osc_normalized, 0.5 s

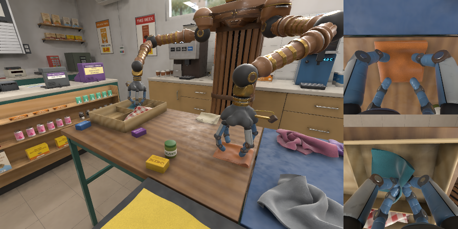R 584 -535 44, 15 1 -99, -72 68 -10, 5, tips 0 -13 175, 13 1 174, 2 12 175, -11 -3 174. L 777 232 38, -1 0 -100, 71 71 -1, 81, tips 0 50 179, 50 0 178, 0 -51 179, -50 0 179. Base. Camera 1377 333 391, -77 -53 -36, -56 83 -2

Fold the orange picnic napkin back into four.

[-0.052, -0.001, -0.023, -0.002, 0.019, 0.001, 1.00, 0.000, 0.000, 0.000, 0.000, 0.000, 0.000, 0.000, 0.000, 0.000, 0.000, 0.000, 0.000, 0.000, 0.005, -0.100, 0.000, 0.000, 0.000, 0.17, 0.000, 0.000, 0.000, 0.000, 0.000, 0.000, 0.000, 0.000, 0.000, 0.000, 0.000, 0.000, 0.000, 0.000, 0.000]
